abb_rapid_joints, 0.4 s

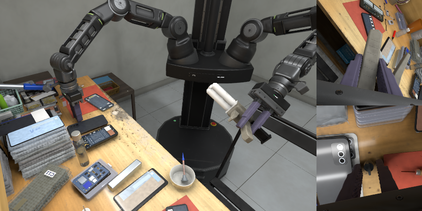R joints 56 46 22 68 144 -59 15, 473 -597 22, 0 0 -100, -65 -76 0, 28. L joints 49 49 60 110 107 -14 46, 641 63 180, 58 -57 -58, -24 -80 55, 28. Torso joints 528. Camera 1136 -153 599, -81 -9 -58, -12 99 1
T_ROB_R: MoveAbsJ [56.2,46.3,22.2,68.0,143.7,-58.6,15.4], vmax, fine, tool0;
T_ROB_R: g_MoveTo 27.9;
T_ROB_L: MoveAbsJ [48.7,48.8,59.9,109.9,106.9,-13.6,46.1], vmax, fine, tool0;
T_ROB_L: g_MoveTo 28.2;
Set_torso [527.7];

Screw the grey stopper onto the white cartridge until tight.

T_ROB_R: MoveAbsJ [56.2,46.8,22.0,68.1,143.4,-57.9,15.6], vmax, fine, tool0;
T_ROB_L: MoveAbsJ [48.9,49.0,60.3,109.8,107.3,-14.0,45.8], vmax, fine, tool0;
T_ROB_L: g_MoveTo 0.4;
